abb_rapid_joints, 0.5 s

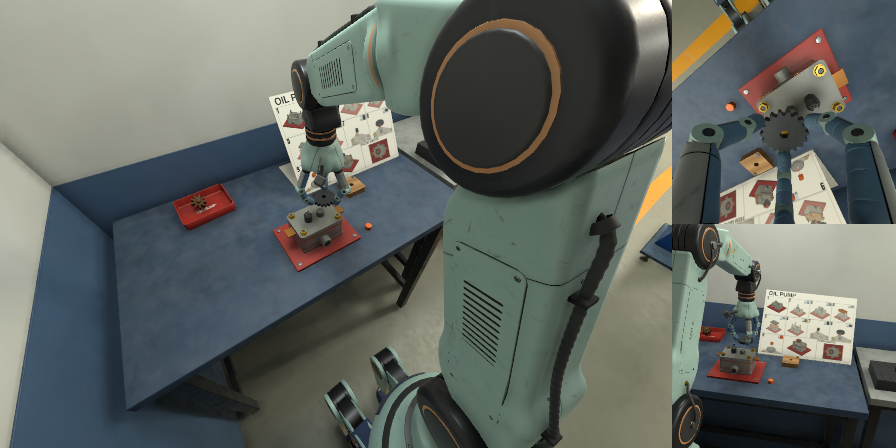R joints 7 6 97 1 67 -34, 436 -51 147, 0 0 -100, 90 45 0, 52, tips 0 -33 147, 30 17 146, -29 17 146. Torso joints 157. Camera 47 168 554, 55 -36 -76, -55 -84 0
MoveAbsJ [6.9,5.5,96.7,1.4,66.7,-33.8], vmax, fine, tool0;
g_MoveTo 51.7;
Set_thumb [0.0,-33.3,146.5];
Set_index [29.6,17.2,146.1];
Set_middle [-29.2,17.2,146.1];
Set_torso [157.0];

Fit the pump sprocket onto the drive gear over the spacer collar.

MoveAbsJ [0.7,6.3,96.6,0.4,66.0,-26.3], vmax, fine, tool0;
g_MoveTo 36.7;
Set_thumb [0.0,-25.2,144.4];
Set_index [20.3,11.9,143.4];
Set_middle [-20.0,11.8,143.4];
